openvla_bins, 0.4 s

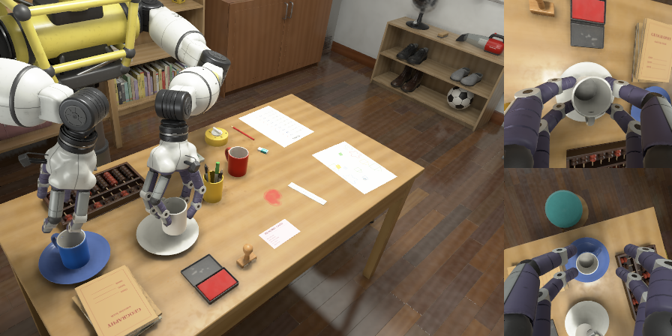R -519 127 1099, -41 77 48, -44 -63 64, 104, tips 29 -36 235, 29 93 234, -29 81 235, -29 -36 235. L -244 137 1282, -6 95 32, -70 19 -69, 58, tips 30 45 233, 29 -38 234, -29 -37 234, -29 37 234. Camera 1020, 9 -79 -61

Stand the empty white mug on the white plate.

128 128 128 128 128 128 132 128 128 128 128 128 128 128 128 128 128 128 128 115 134 134 129 129 128 54 128 128 128 128 128 128 128 128 128 128 128 128
